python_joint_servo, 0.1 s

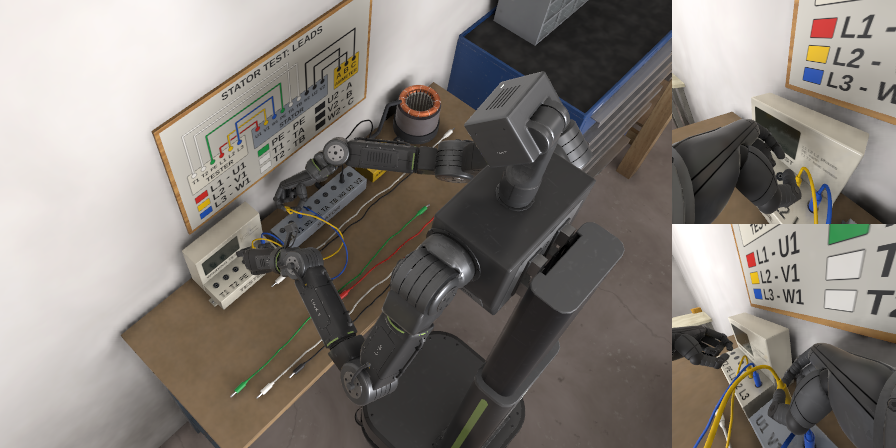R joints 39 1 -43 57 71 -48 3, 545 129 964, -36 62 -69, 87 50 0, 1, tips 17 29 90, 15 48 92, 6 38 52, -9 36 47, -18 35 43. L joints -4 23 -12 110 -13 -55 103, 527 259 963, 62 -37 -69, -51 -86 0, 8, tips 15 -24 90, 15 -54 92, 5 -36 61, -8 -35 52, -18 -33 48. Torso joints 878. Base. Camera -180 704 2383, 37 -38 -85, -72 -70 1
right.servo_j([0.689, 0.012, -0.759, 1.003, 1.234, -0.840, 0.055])
right.gripper.move(0.001)
right.move_thumb(0.017, 0.029, 0.090)
right.move_index(0.015, 0.048, 0.092)
right.move_middle(0.006, 0.038, 0.052)
right.move_ring(-0.009, 0.036, 0.047)
right.move_little(-0.018, 0.035, 0.043)
left.servo_j([-0.067, 0.408, -0.209, 1.926, -0.225, -0.959, 1.797])
left.gripper.move(0.008)
left.move_thumb(0.015, -0.024, 0.090)
left.move_index(0.015, -0.054, 0.092)
left.move_middle(0.005, -0.036, 0.061)
left.move_ring(-0.008, -0.035, 0.052)
left.move_little(-0.018, -0.033, 0.048)
torso.move(0.878)
base.move(0.000, 0.000, 0.000)

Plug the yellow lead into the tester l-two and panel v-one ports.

right.servo_j([0.684, 0.005, -0.757, 0.978, 1.242, -0.829, 0.027])
right.gripper.move(0.000)
right.move_thumb(0.018, 0.041, 0.084)
right.move_index(0.018, 0.037, 0.086)
right.move_ring(-0.009, 0.037, 0.046)
left.servo_j([-0.157, 0.541, -0.186, 2.134, -0.072, -1.005, 1.739])
left.move_thumb(0.016, -0.024, 0.090)
left.move_index(0.014, -0.054, 0.091)
left.move_middle(0.005, -0.037, 0.062)
left.move_ring(-0.008, -0.035, 0.055)
left.move_little(-0.017, -0.033, 0.049)
